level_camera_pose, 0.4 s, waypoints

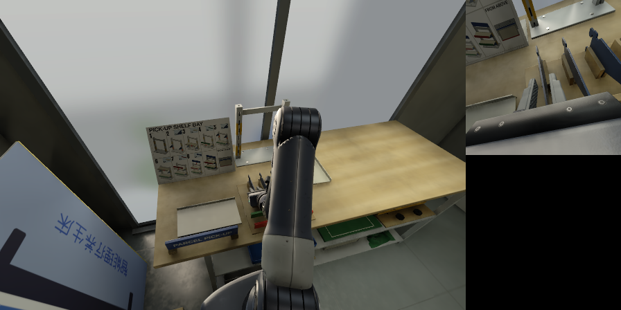R 101 711 541, -19 56 80, 97 0 23, 24. Base. Camera 783, 0 67 74, 100 0 0
R525678385481556580597500523024 B500500500

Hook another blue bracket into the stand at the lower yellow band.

R524682388481556580597500523024
